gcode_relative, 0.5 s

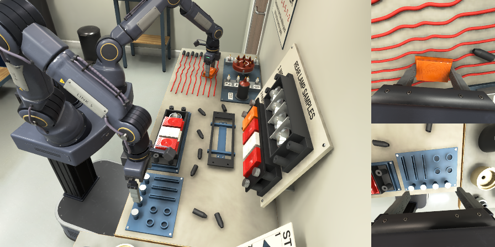R 432 -282 133, 0 0 -100, 16 -99 0, 110. L 425 570 21, -1 0 -100, 10 99 0, 73. Base. Camera 681 -679 773, -22 71 -67, 95 31 2

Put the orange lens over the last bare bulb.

T2 G91 G1 X-1.7 Y-21.9 Z66.7 A-0.1 B0.1 C-3.0 S63.5
